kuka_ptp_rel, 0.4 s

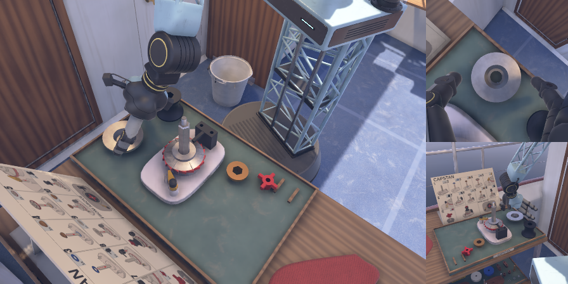R joints -3 46 24 112 91 -38 35, 743 161 80, 43 -25 -87, -47 -88 2, 124, tips 0 -75 176, 30 125 157, 0 72 178, -30 122 159. Torso joints 585. Camera 820 709 699, -33 -51 -79, -88 47 7

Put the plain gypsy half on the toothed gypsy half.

PTP_REL {A1 -0.10, A2 0.22, A3 0.01, A4 -0.22, A5 0.14, A6 -0.23, A7 -0.01}
